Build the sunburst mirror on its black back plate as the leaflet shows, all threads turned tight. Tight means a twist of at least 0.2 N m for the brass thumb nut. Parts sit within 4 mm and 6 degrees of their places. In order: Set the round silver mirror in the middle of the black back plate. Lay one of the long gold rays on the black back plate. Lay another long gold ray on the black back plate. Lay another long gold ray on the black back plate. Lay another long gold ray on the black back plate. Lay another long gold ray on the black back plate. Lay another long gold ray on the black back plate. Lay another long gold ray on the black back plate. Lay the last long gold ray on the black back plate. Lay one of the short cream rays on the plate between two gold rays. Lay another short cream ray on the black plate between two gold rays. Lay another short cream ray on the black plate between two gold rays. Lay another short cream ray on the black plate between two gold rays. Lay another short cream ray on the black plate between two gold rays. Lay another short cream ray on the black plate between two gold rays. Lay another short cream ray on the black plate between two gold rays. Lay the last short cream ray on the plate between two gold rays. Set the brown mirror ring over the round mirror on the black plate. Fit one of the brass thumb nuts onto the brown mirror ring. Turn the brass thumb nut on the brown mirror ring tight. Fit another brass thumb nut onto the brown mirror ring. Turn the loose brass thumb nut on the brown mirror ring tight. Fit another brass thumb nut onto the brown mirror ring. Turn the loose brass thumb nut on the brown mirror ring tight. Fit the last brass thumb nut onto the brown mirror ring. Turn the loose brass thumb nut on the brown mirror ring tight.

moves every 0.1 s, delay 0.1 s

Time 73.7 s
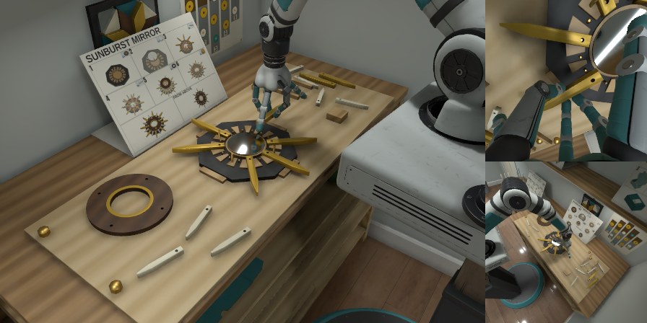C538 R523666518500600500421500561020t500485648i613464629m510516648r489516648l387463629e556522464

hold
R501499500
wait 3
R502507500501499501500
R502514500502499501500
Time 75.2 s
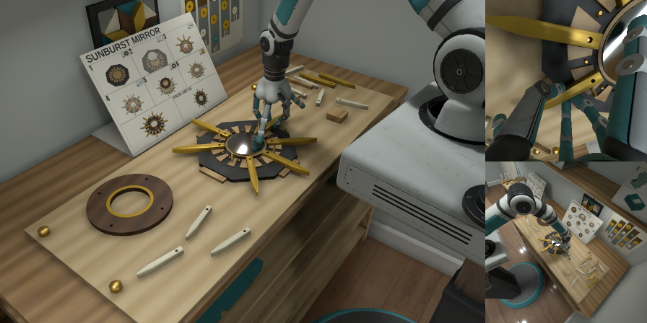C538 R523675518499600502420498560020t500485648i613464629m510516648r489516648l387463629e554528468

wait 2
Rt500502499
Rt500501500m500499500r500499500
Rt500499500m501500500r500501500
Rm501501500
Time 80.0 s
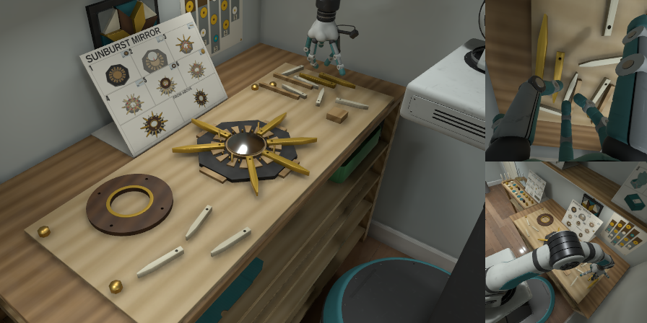C538 R568661590500600499403500477028t500478647i613464629m512518647r487518647l387463629e602528525

R504516508500467500500
R502517505500468500500
R501515502501473500500
R501511500501479500500
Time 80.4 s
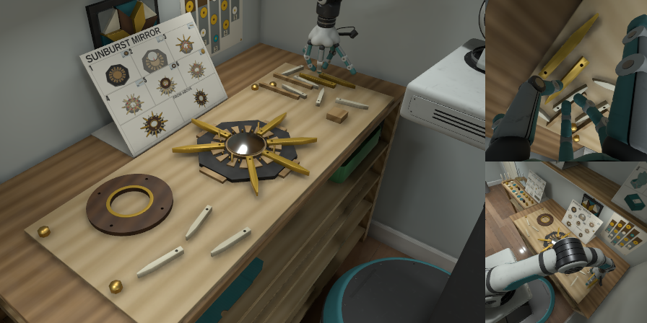C538 R570669595500600499426499433028t500478647i613464629m512518647r487518647l387463629e602535529

R500505500501488500500
hold
hold
hold
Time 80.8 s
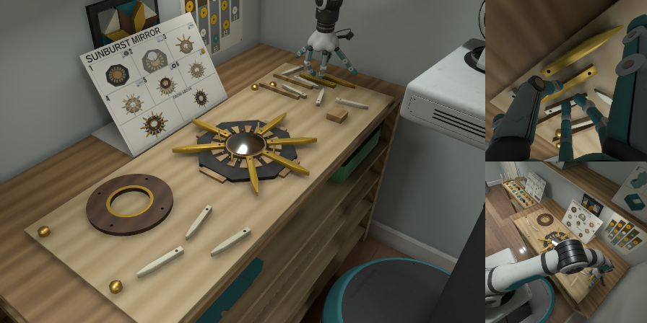C538 R570672595500600500441500419028t500478647i613464629m512518647r487518647l387463629e601537530

R501499499
hold
R501499498
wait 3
R500508499
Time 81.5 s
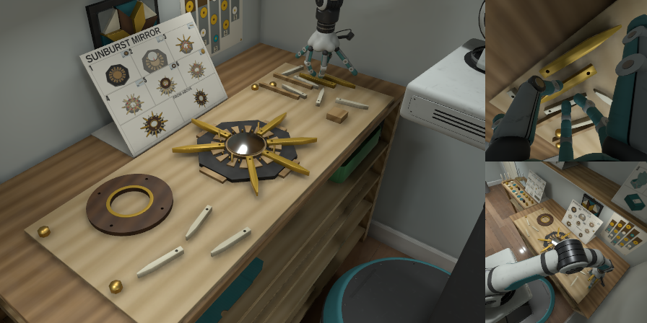C538 R570672595500600500441500420028t500478647i613464629m512518647r487518647l387463629e601537529

R500515499
R500516499
R501511499
R501506499
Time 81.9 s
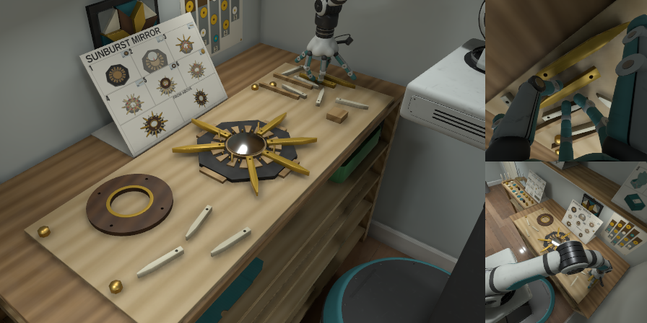C538 R570677595500600500441500420028t500478647i613464629m512518647r487518647l387463629e600541531

hold
R501499499500501500500
hold
hold
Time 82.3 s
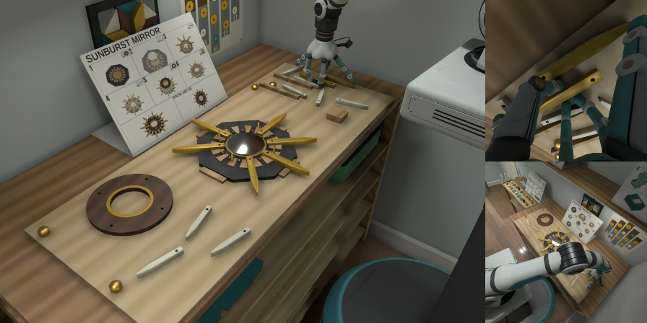C538 R570679594500600500440500420028t500478647i613464629m512518647r487518647l387463629e600542531

Rt500503500m499498500r501498500
Rt500504500
Rt500504500r501498500
Rt500504500m499498500r501498500
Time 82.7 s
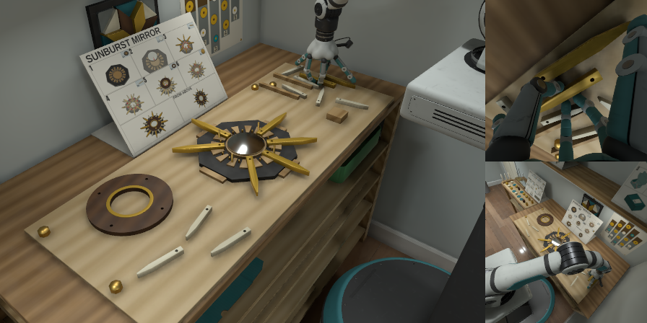C538 R570679594500600500440500420024t500481647i613464629m512516647r488516647l387463629e600542531

Rt500504500m499498500r501498500
Rt500504500m499498500r501498500
Rm499498500
R500499499t500504499r502498500
Rt500504499m499498500
hold
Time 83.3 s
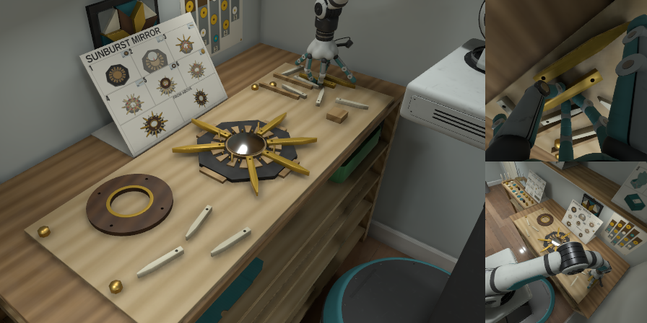C538 R570679594500600500440500420020t500484648i613464629m511515648r489515648l387463629e600542531

Rt500504499m499498500r501498500
Rr500497500
R500498499t500504499
R499489497500497500500
R497478494500495501500
R490471484500492501500
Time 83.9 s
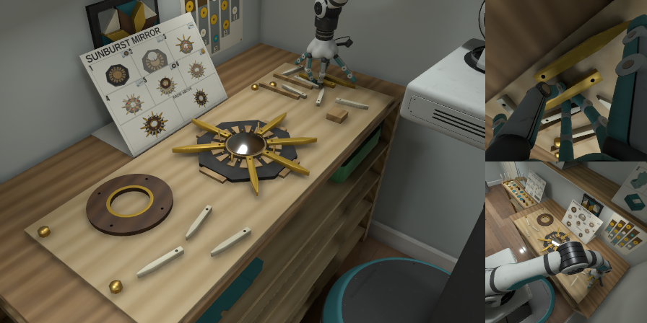C538 R569677594500600500441500419020t500485649i613464629m511516649r489516649l387463629e600540531

R483472472500488500500
R477478463500486499500
R473484459500485500500
R472490457499485500500
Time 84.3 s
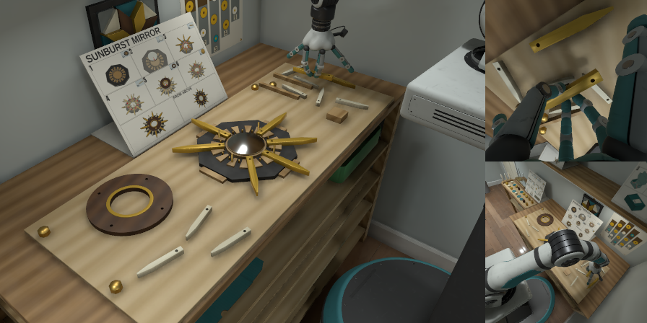C538 R564667585500600501453500412020t500485649i613464629m511516649r489516649l387463629e598528523

R473493457499485500500
R473495457500485500500
R472496457500486500500
R472498456499485500500
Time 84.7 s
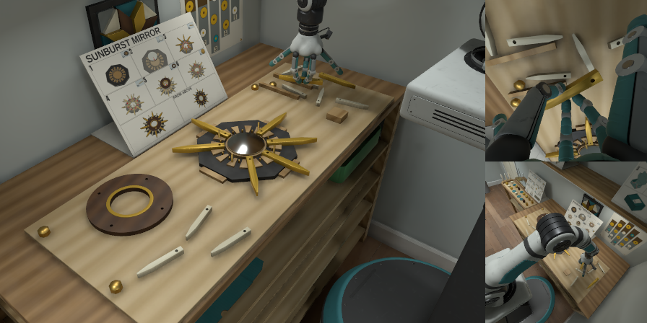C538 R550663564500600501477501403020t500485649i613464629m511516649r489516649l387463629e591522513

R472499456499485501500
R473500456500485501500
R473499457500486500500
R472499457499486500500
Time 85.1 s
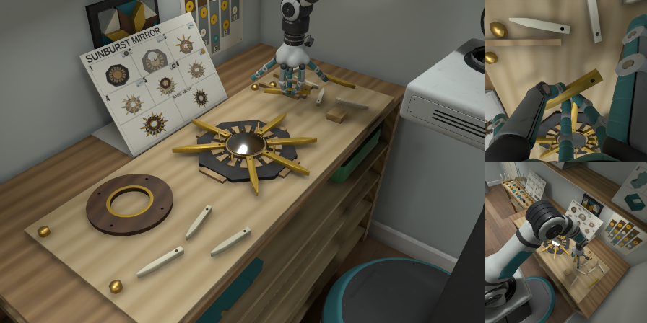C538 R537662545500600501500501400020t500485649i613464629m511516649r489516649l387463629e584519503

R472499457499485501500
R473499457499485501500
R473498457500485500500
R473499457500485500500
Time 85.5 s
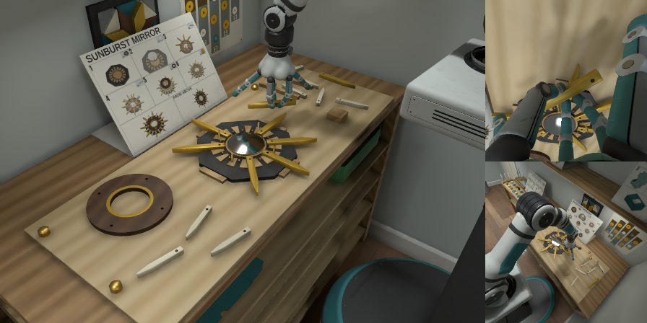C538 R524662526500600500523500403020t500485649i613464629m511516649r489516649l387463629e577518493

R472499457499486501500
R473499458499486501500
R473498457500485500500
R473498457500485500500
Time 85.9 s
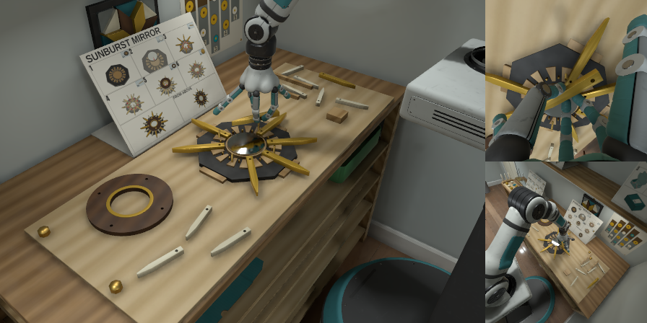C538 R511662507500600500544500410020t500485649i613464629m511516649r489516649l387463629e570520483

R473499457499485501500
R473499457499485501500
R472499457500486500500
R474500458500486500500
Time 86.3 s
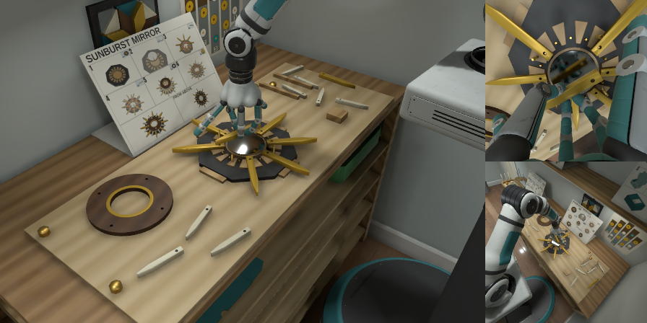C538 R498662487500600500563500423020t500485649i613464629m511516649r489516649l387463629e565523472

R475501461499486501500
R481505470499489501500
R487507479500492501500
R495505489
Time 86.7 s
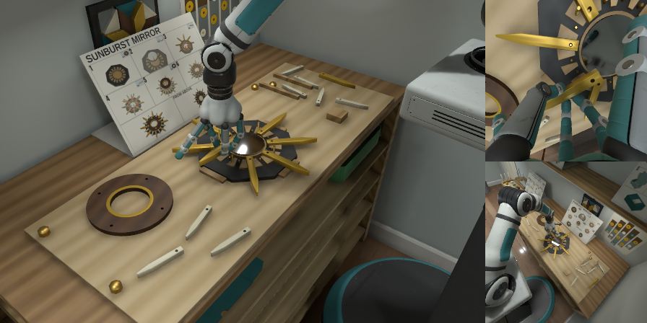C538 R487664471500600500578500437020t500485649i613464629m511516649r489516649l387463629e560529464

R500501497499499500500
hold
hold
hold
